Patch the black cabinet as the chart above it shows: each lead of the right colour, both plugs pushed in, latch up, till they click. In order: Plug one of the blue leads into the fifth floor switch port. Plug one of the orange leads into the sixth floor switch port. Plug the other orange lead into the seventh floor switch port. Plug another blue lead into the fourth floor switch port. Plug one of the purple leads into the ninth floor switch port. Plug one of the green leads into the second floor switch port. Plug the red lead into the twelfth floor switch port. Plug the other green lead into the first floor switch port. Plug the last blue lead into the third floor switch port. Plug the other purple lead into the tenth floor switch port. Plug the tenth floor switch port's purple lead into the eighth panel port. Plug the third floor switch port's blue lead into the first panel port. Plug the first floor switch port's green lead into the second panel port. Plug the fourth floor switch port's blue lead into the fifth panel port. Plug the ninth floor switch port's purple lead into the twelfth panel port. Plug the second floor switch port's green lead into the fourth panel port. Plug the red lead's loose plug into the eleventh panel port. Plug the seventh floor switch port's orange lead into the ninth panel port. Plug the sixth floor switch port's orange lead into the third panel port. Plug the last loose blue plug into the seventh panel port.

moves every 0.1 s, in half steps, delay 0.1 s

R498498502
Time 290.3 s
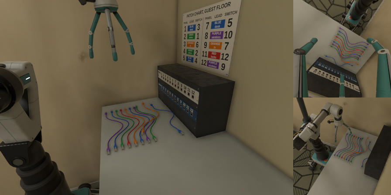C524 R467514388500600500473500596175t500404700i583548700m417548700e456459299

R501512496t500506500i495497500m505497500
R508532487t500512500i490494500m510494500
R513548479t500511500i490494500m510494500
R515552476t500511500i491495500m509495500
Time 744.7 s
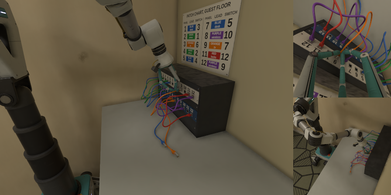C524 R532563415537591517459500591003t500487698i508501701m501501698e472461325

R503500504
R499500504
R497500504500498498500
R497500504
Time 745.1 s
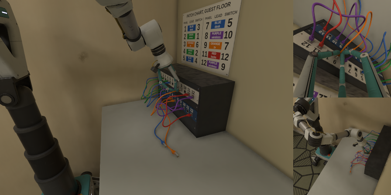C524 R531563415538591518458500591002t500486698i508501701m500500698e472462324

hold
hold
R500500502
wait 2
Rt500486500i498503499m495503501
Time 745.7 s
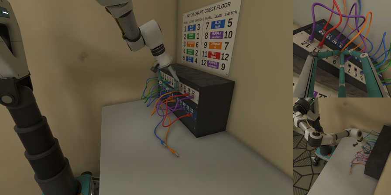C524 R531563415538591518458500591002t500485699i507501701m500500698e472461324

Rt500487499
Rt500487499
Rt500493500m497502501
Rt500497501
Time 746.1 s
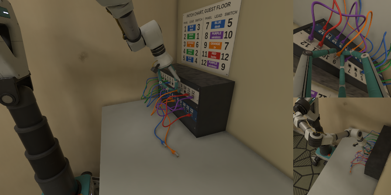C524 R532563415538591518458500591017t500470698i506504700m494503699e472462324

Rm499500500
Rt500501501m500499500
hold
Rm501499500
Rm502499500
Rm503498499
hold
Rm503498499
hold
R496498501t500504501i496498500m500499500
R492498501
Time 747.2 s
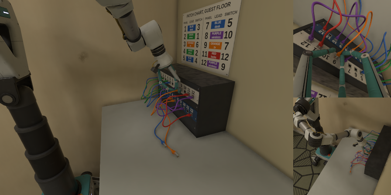C524 R531563415538591518458500591016t500471700i506503700m494503700e472462324

R488498500t500505500
R486498498t500506499m501500499
R488498496t500506499i498499499
Rt500505500
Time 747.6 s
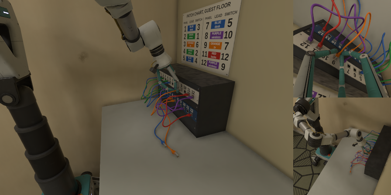C524 R530564415538591518458500591011t500477699i504502701m493503700e471462323

Rt500504500
Rt500504500m501501500
Rt500504500
Rt500504500
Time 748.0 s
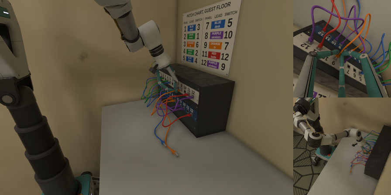C524 R530564414538591518458500591007t500483699i504502700m493503700e471462322

Rt500501500i497498499m503499499
Rt500510497i484491493m515492494
R498498502t500522491i470483483m529484485
R498498500t500519493i473485486m525487488
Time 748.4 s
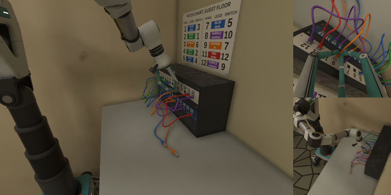C524 R530564414538591518458500591002t500486699i502500700m495501699e471462322

Ri475487487m523489489
R500498502t500521491i470484483m528486485
R501496504t500525489i466481479m532483481e499492504
R501494506t500527488i463480477m535482479e501494508
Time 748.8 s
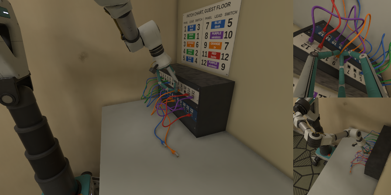C524 R530564414538591518458500591001t500486698i502500699m495500698e471461323

R505494507t500531486i459478473m539480476
R509492509t500535484i455475469m543477472
R513492508t500538482i452473465m546475468
R517492508
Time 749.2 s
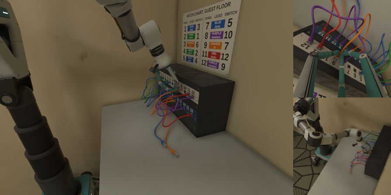C524 R530563414537591518458500591000t500487698i502500699m496500698e471461324

R521494509
R525494511
R527492512
R531490512
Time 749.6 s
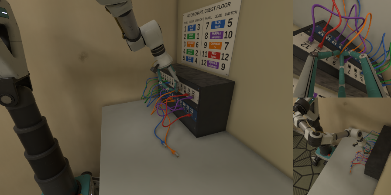C524 R531564415537591517458500591000t500487698i502500699m497500698e472461325

R527492512
R523490509t500537482
R519492507
R511494506
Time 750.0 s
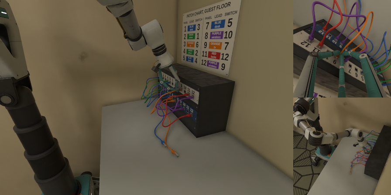C524 R532564415537591517458500591000t500487698i503501699m497500698e472461326

R506496503
R502496502
R498496502
R496496501
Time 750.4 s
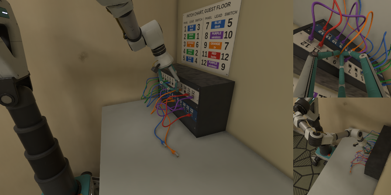C524 R532564415537591518458500591000t500487698i502500699m496500698e472461325

R496496501
hold
hold
hold
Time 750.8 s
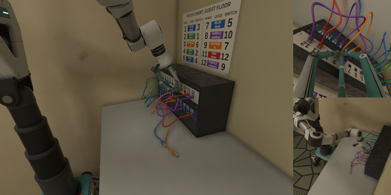C524 R531564415538591518458500591000t500487698i502500699m496500698e472461324

Rt500487500i503503501m498503502
Rt500489499
Rt500490498i503504500
Rt500489500m500502500
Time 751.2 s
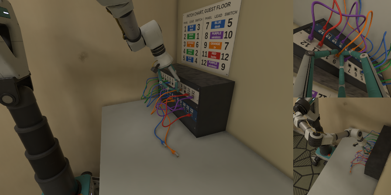C524 R532563415538591518458500591012t500476697i506503700m494502700e472461324

R496498499t500494502
Rt500498503
hold
hold
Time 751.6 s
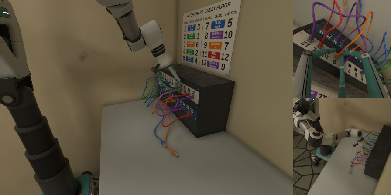C524 R531563415538591518458500591016t500471699i506503699m494503699e472461324

hold
R484480500
R471462494500502500500
R462450481500510502500e489466472
R462452467499520504500
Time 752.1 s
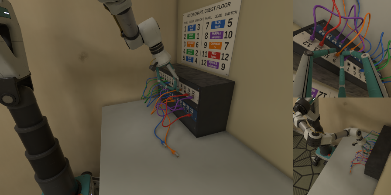C524 R528559414538591518459500591016t500471699i506503699m494503699e471458321

R474468452499532506500
R485484442499540506500
R496496435499544508500
R499500433499546508500
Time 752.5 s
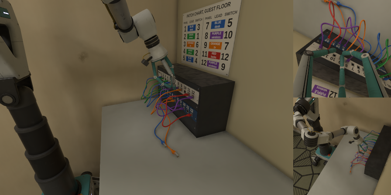C524 R525555404538592509479499598016t500471699i506503699m494503699e469455316

R501500434501548508500e493498477
R501500434501548508500e493498477
R501500432501546506500e491500473
R501502432501546506500e491502473
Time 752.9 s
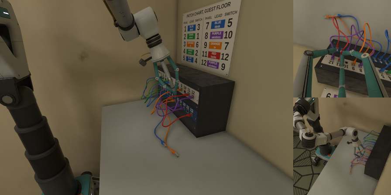C524 R526556391535594500507497600016t500471699i506503699m494503699e468455312

R501504432501546506500e491504473
R501506432503548506500e491506473
R501508432503546506500e491508473
R501514432503546506500
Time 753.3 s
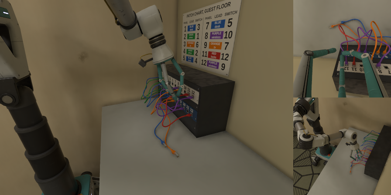C524 R526557380531595494531497595016t500471699i506503699m494503699e467455308

R501524430503546506500
R501536430505548507500
R501552430505548505500
R501566430505546505500
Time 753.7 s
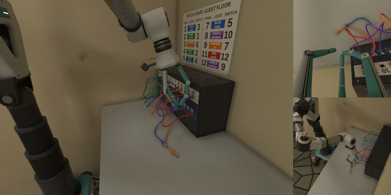C524 R526562368524596489556496583016t500471699i506503699m494503699e465458303

R500582436506542503500e496542481
R501594444504536503500e499546490
R499600460504526501500
R499600478502516500500
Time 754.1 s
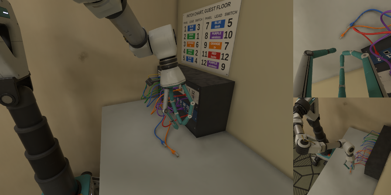C524 R527579356518597486575495566016t500471699i506503699m494503699e465467300

R497588490e502572502
R496570497e501564504
R496544499e500542502
hold
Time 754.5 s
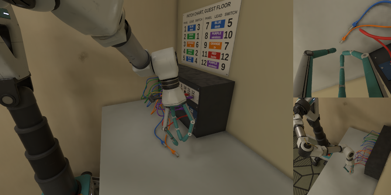C524 R527592354518597486577495563016t500471699i506503699m494503699e465477301

hold
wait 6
R498496502
hold
hold
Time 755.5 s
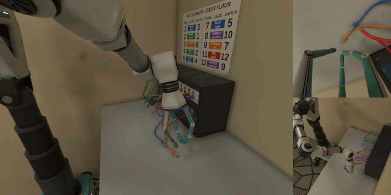C524 R527593354518597486577495563016t500471699i506503699m494503699e465477301

R489510511500498500500
R482524518500494500500
R474540527500490500500
R474548527500490500500
R477548523502492500500
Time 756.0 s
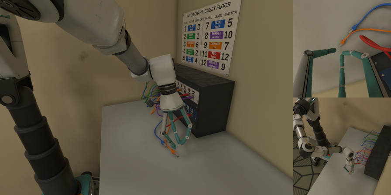C524 R524598357518597487575495566016t500471699i506503699m494503699e466480303

R486542514
R491526507500498500500
hold
hold
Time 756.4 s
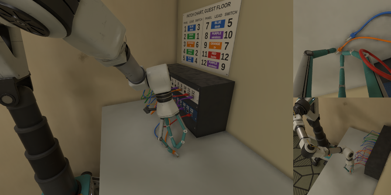C524 R522605360518597488573495568016t500471699i506503699m494503699e466484304

hold
R498506500502498500500
R498512500
R498518500502498502500
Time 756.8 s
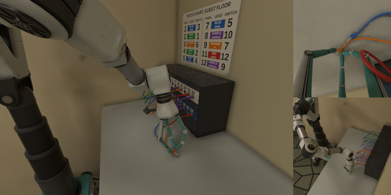C524 R522605360518597488573495568016t500471699i506503699m494503699e466484304

R498516502
R498512502500498500500
hold
hold
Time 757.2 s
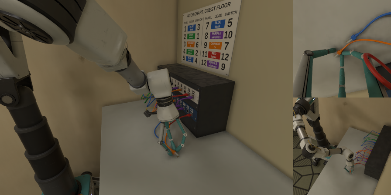C524 R522608360518598488572495569016t500471699i506503699m494503699e466486305

Rt500501501
hold
Rt500501501
Rt500505500i496498500m504498500
Rt500506500
Rt500506500i495497500m505498500
